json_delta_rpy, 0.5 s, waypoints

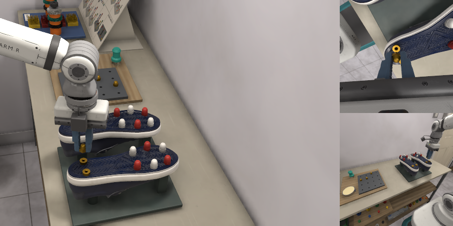R 395 -92 969, 0 0 -100, 94 -34 0, 15. Base. Camera 281 -868 1663, 30 74 -60, 95 -31 10

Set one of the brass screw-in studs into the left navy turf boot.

{"arm": {"position": {"x": 0.5, "y": 0.7, "z": -28.4}, "rotation": {"roll": 0.0, "pitch": 0.0, "yaw": -0.1}, "grip": 0.00}}
